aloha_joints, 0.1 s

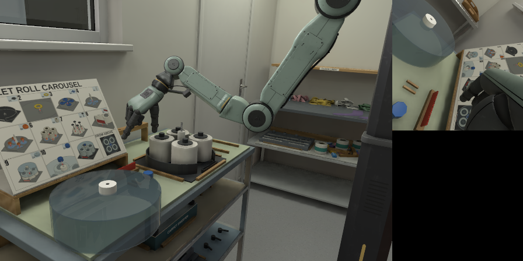R joints -15 21 99 27 -91 -63, 621 239 1033, 26 -5 -97, 17 99 0, 77, tips 19 -9 148, 20 121 150, 8 52 89, -13 48 80. Torso joints 773. Base. Camera -119 988 1342, 53 -80 -27, -82 -56 5
[-0.255, 0.369, 1.727, 0.478, -1.582, -1.101, 0.67, 0.019, -0.009, 0.148, 0.020, 0.121, 0.150, 0.008, 0.052, 0.089, -0.013, 0.048, 0.080, 0.773, 0.000, 0.000, 0.000]

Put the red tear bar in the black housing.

[-0.307, 0.361, 1.621, 0.502, -1.471, -1.233, 0.67, 0.019, -0.010, 0.149, 0.020, 0.120, 0.150, 0.008, 0.052, 0.088, -0.013, 0.048, 0.080, 0.773, 0.000, 0.000, 0.000]
